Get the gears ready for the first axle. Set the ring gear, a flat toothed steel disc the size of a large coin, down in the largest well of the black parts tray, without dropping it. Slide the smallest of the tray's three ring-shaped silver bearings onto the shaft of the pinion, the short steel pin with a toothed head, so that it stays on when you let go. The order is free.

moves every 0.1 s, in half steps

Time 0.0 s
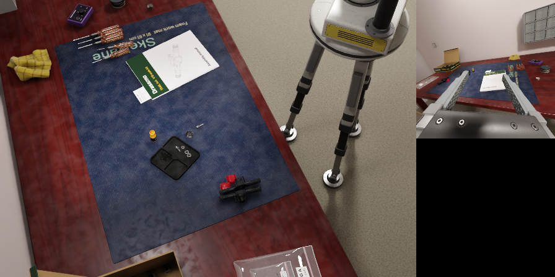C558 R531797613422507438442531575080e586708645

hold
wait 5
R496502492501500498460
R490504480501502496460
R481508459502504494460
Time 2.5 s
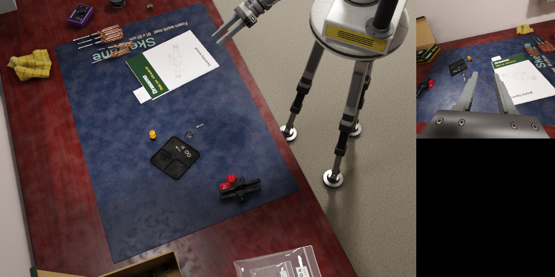C558 R495813541422547458469529591036e553699586

R488500479e527482342
R489504477505504498500e532496346
R488502474e538506352
R488504474505502498500e541516362
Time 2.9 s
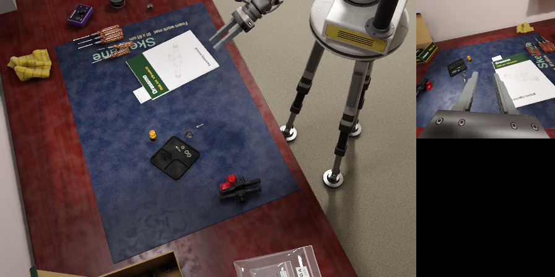C558 R493813537423550461471527592036e558698556

R488502474505502498500e547522375
R486506469508504496500e558534368
R479508458510504495500e568544365
R475508446510504495500e568546382
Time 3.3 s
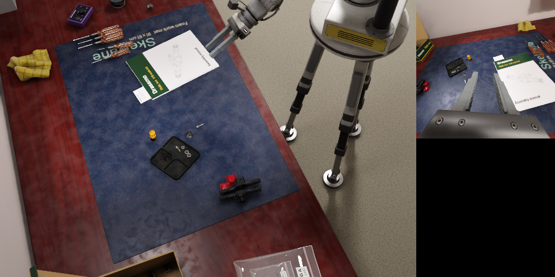C558 R489814530424554465473523594036e569704530

R474508444510504495500e559540413
R468514431513506494500e552534434
R459518413516508491500e546534442
R452520402517508487500e541542445
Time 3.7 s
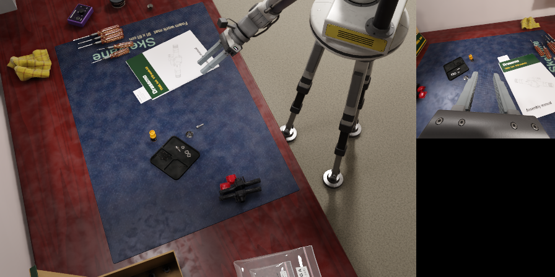C558 R482817515426561473478516596036e580711515

R454520405519508488500e530546453
R457520408519508488500e511540470
R458522415519508488500e481526493
R464520434516508491500e462514510
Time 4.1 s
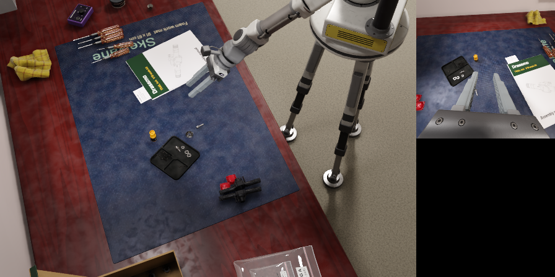C558 R473822496430570486484504599036e582719509

R471518451513506494500e455508518
R478524462
R477532468503502497500
R483534481
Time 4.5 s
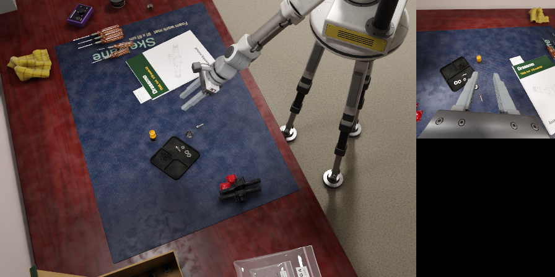C558 R469826490432573491487500599036e574723511

R490528492501500498500
R496518499
R499508497
hold
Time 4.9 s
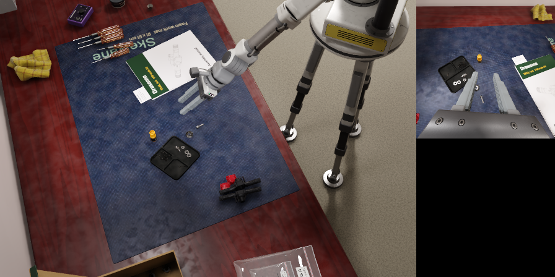C558 R467830488432573491487500599036e571726511

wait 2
R499504502
R500512500e497512501
R500528500e499528504
R500544500e499542502
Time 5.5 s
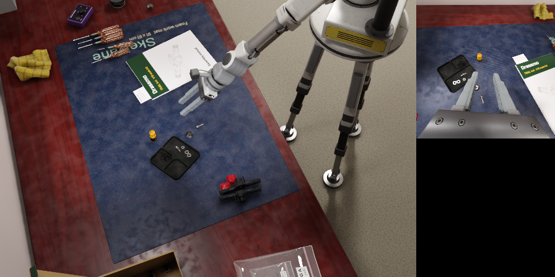C558 R467832488432573491487500599036e571729511

R499554502e499554496
R500554500e500552494
R500546500e501546498
R500542500e500542500
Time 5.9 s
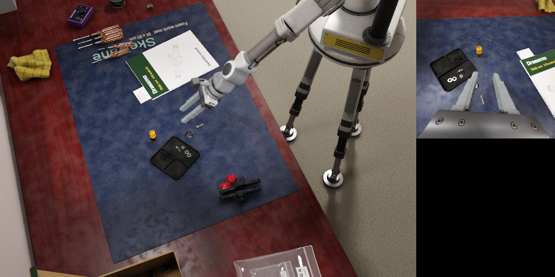C558 R467843488432573491487500599036e571739510

R500542500e500542500
R500542500e500542500
R500538500e502540501
R500540500e502540501
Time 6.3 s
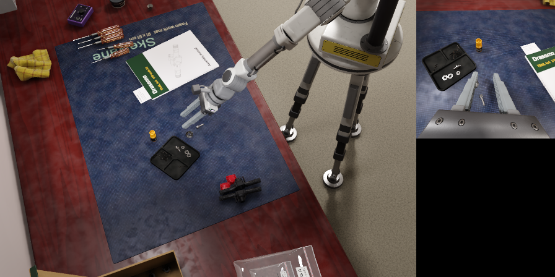C558 R467852489432573491487500599036e571747510

R501542498e500542500
R501538498e499538502
R500526500e500528506
hold
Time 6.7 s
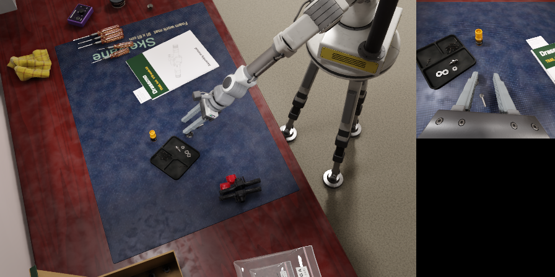C558 R467859488432573491487500599036e571755511

hold
hold
hold
hold
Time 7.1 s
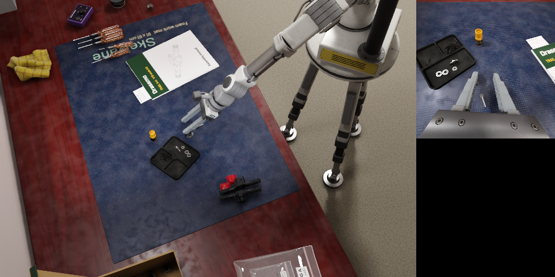C558 R467859488432573491487500599036e571755511

R497498503500498500500
R494492504500494500500
R491490507500488500500
R489492507500482500500
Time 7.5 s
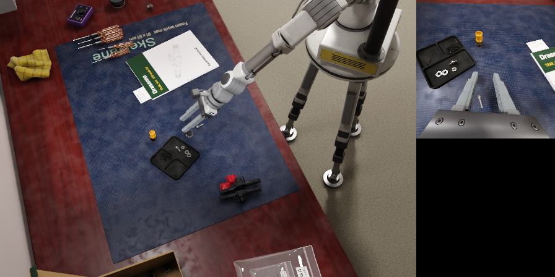C558 R466857489433573487481500598036e570753512

R488500510500478500500
R486504510500480500500
R488512509500488500500
R491516501500494500500
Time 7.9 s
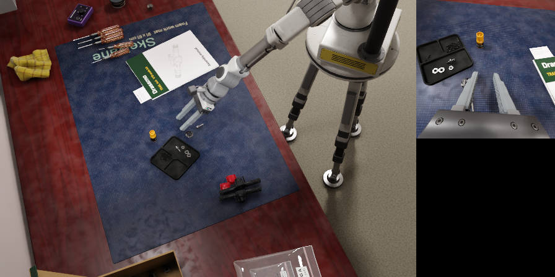C558 R464859491435573480470500595036e567753515

R496514501
R496506501
hold
hold
R501494498500502500500
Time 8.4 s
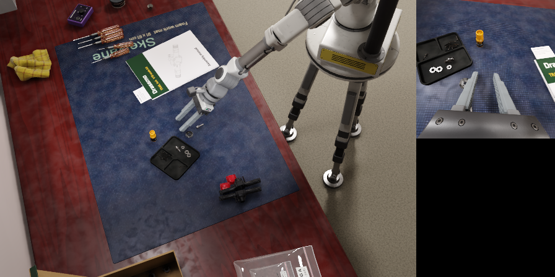C558 R463860491435573479470500595036e566755515

R503486497500506500500
R511484493500512500500
R519490490500518500500
R521498488500522500500
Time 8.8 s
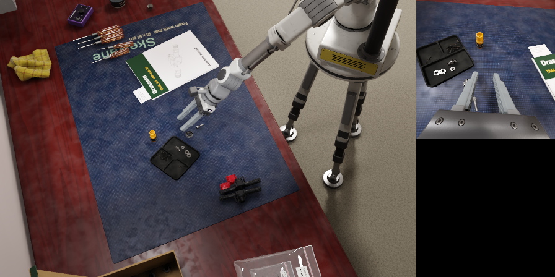C558 R465857490434573484477500597036e568753514

R519502490500522500500
R511510493500514500500
R504516495
R498514499
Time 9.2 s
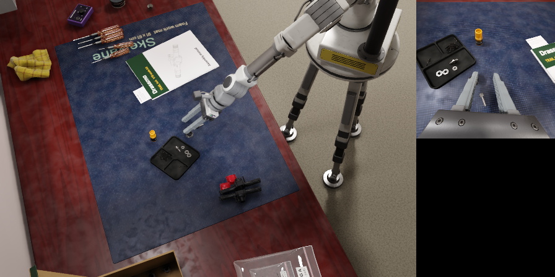C558 R468859488432573491487500599036e572755511

R501510498
hold
hold
R497502501501498498500
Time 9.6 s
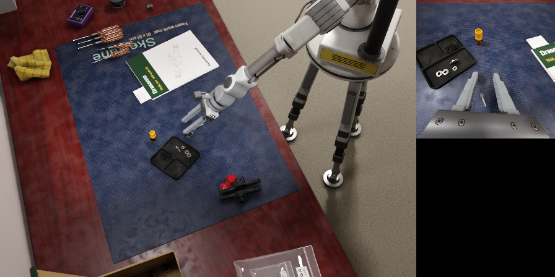C558 R467859488432573491487501599036e572755510

R495496502501494498500
R492494505503488499500
R488494509502480501500
R486498510500478500500
